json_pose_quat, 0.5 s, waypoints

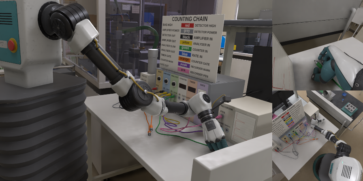R 337 -673 805, 17 -50 -85, -95 -33 0, 17, tips 17 24 106, 17 69 108, 6 44 74, -10 40 66, -21 39 59. Base. Camera -536 -775 1266, 82 50 -27, 52 -85 3
{"arm": {"position": [0.337, -0.673, 0.805], "rotation": [0.159, 0.784, -0.558, 0.222], "gripper": 0.017, "thumb": [0.017, 0.024, 0.106], "index": [0.017, 0.069, 0.108], "middle": [0.006, 0.044, 0.074], "ring": [-0.010, 0.040, 0.066], "little": [-0.021, 0.039, 0.059]}, "base": [0.000, 0.000, 0.000]}

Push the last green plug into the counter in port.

{"arm": {"position": [0.336, -0.670, 0.794], "rotation": [0.159, 0.783, -0.558, 0.223], "gripper": 0.013, "thumb": [0.018, 0.029, 0.106], "index": [0.018, 0.064, 0.108], "middle": [0.006, 0.043, 0.074]}}
